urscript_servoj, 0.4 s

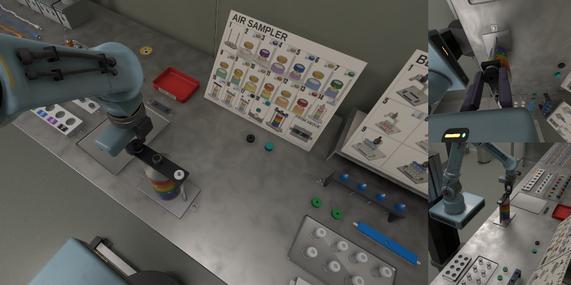R joints -11 14 14 117 -20 57 99, 433 157 211, 0 0 -100, 100 6 0, 27. Torso joints 552. Base. Camera 285 -125 664, 45 26 -86, 55 -83 4
servoj([-0.1992, 0.2506, 0.2362, 2.0466, -0.3420, 0.9929, 1.7216])
rq_move(160)
set_torso([0.552])
set_base([0.000, 0.000, 0.0000])

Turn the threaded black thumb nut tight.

servoj([-0.3272, 0.2322, 0.0645, 2.0665, -0.2858, 0.9842, 2.5241])
rq_move(172)
set_base([0.000, 0.000, -0.0002])
